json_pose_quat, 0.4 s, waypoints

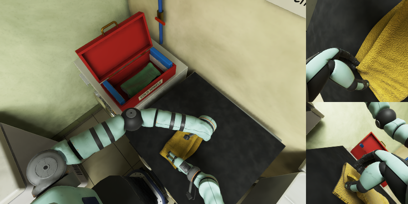R 403 12 885, -4 52 -85, -6 85 53, 36, tips 13 15 104, 18 64 105, 3 64 106. L 596 19 886, 17 54 -82, -19 84 51, 39, tips 12 -14 104, 17 -66 105, 3 -65 105. Base. Camera 322 -23 1693, 24 37 -90, 75 -66 -7
{"right": {"position": [0.403, 0.012, 0.885], "rotation": [0.012, 0.035, -0.961, -0.273], "gripper": 0.036, "thumb": [0.013, 0.015, 0.104], "index": [0.018, 0.064, 0.105], "middle": [0.003, 0.064, 0.106]}, "left": {"position": [0.596, 0.019, 0.886], "rotation": [0.107, -0.069, 0.953, 0.276], "gripper": 0.039, "thumb": [0.012, -0.014, 0.104], "index": [0.017, -0.066, 0.105], "middle": [0.003, -0.065, 0.105]}, "base": [0.000, 0.000, 0.000]}

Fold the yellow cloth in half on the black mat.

{"right": {"position": [0.403, 0.009, 0.889], "rotation": [0.009, 0.035, -0.965, -0.261], "gripper": 0.037, "thumb": [0.012, 0.015, 0.105]}, "left": {"position": [0.597, 0.016, 0.890], "rotation": [0.102, -0.066, 0.958, 0.260], "gripper": 0.038, "thumb": [0.013, -0.015, 0.105], "index": [0.017, -0.065, 0.104], "middle": [0.003, -0.064, 0.105]}}
